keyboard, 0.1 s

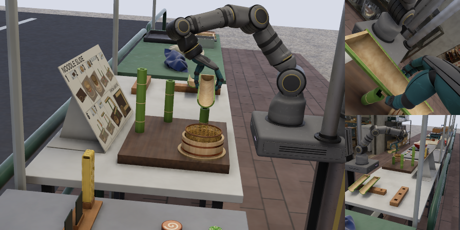R 141 386 1461, 1 100 1, 100 -1 -6, 48, tips 15 8 104, 18 69 105, 4 69 105. Base. Camera 582, 2 32 95, 100 -6 0

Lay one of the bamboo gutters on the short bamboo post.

> x15
